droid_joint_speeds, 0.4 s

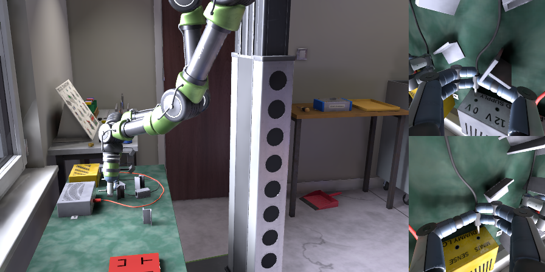R joints 22 -12 91 -15 -71 -101, 369 -304 16, 11 40 -91, 7 91 41, 2, tips 0 -10 126, 12 8 130, -12 11 131. L joints -53 21 51 -15 -80 -44, 389 -193 17, 0 -41 -91, 21 89 -40, 2, tips 0 9 126, 12 -9 130, -12 -11 131. Torso joints 617. Base. Camera 498 1211 610, -31 -91 -26, -95 32 0

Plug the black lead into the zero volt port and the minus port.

[-0.04, 0.11, -0.09, -0.01, -0.07, 0.00, 1.00, 0.000, 0.000, 0.000, 0.000, 0.000, 0.000, 0.000, 0.000, 0.000, 0.03, 0.06, -0.09, -0.02, 0.04, 0.01, 1.00, 0.000, 0.000, 0.000, 0.000, 0.000, 0.000, 0.000, 0.000, 0.000, 0.000, 0.000, 0.000, 0.000]
